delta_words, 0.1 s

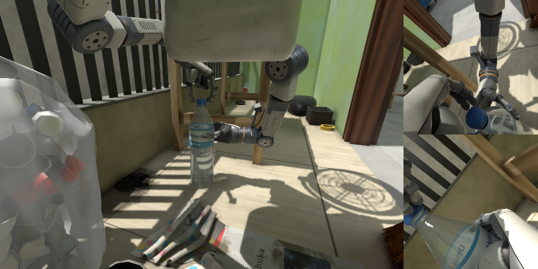R -2 218 649, -90 0 -43, -43 -1 90, 76, tips 15 2 125, 21 92 125, 4 93 125, -13 92 122, -28 92 108. L -2 101 650, 0 100 -1, -97 -1 -26, 40, tips 15 -19 125, 24 -74 125, 6 -75 125, -10 -40 66, -21 -40 58. Camera 427, 0 33 94, 100 1 0

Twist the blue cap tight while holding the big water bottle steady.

R right 0 tipaway 0 close 15t499517500i499492501m500496500r500496500l500499501 L down 1 ccw 20 open 1t500500500i500500500m500499500r500500499l500500500
